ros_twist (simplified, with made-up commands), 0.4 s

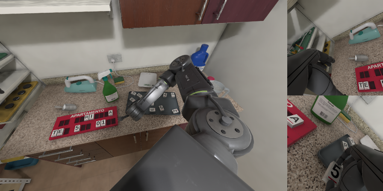R 414 -219 957, 0 1 -100, 89 -46 0, 23, tips 14 15 91, 14 63 91, 5 38 53, -9 35 47, -18 35 43. L 547 164 1296, 0 0 -100, -100 0 0, 81, tips 13 10 103, 18 -89 104, 3 -90 105, -11 -90 102, -24 -88 86. Base. Head -41 48. Camera 113 -53 1524, 50 -44 -75, -66 -75 0

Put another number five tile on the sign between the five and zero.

right_twist: {linear: {x: 0.125, y: 0.241, z: 0.001}, angular: {x: 0.00, y: 0.00, z: 0.00}}
right_gripper: {position: 0.008}
right_thumb: {thumb_x: 0.000, thumb_y: 0.000, thumb_z: 0.000}
right_index: {index_x: 0.000, index_y: 0.000, index_z: 0.000}
right_middle: {middle_x: 0.000, middle_y: 0.000, middle_z: 0.000}
right_ring: {ring_x: 0.000, ring_y: 0.000, ring_z: 0.000}
right_little: {little_x: 0.000, little_y: 0.000, little_z: 0.000}
left_twist: {linear: {x: 0.000, y: 0.003, z: 0.000}, angular: {x: 0.00, y: 0.00, z: 0.00}}
left_gripper: {position: 0.081}
left_thumb: {thumb_x: 0.000, thumb_y: 0.000, thumb_z: 0.000}
left_index: {index_x: 0.000, index_y: 0.000, index_z: 0.000}
left_middle: {middle_x: 0.000, middle_y: 0.000, middle_z: 0.000}
left_ring: {ring_x: 0.000, ring_y: 0.000, ring_z: 0.000}
left_little: {little_x: 0.000, little_y: 0.000, little_z: 0.000}
cmd_vel: {linear: {x: 0.000, y: 0.000}, angular: {z: 0.000}}
head: {pan: 0.00, tilt: 0.00}
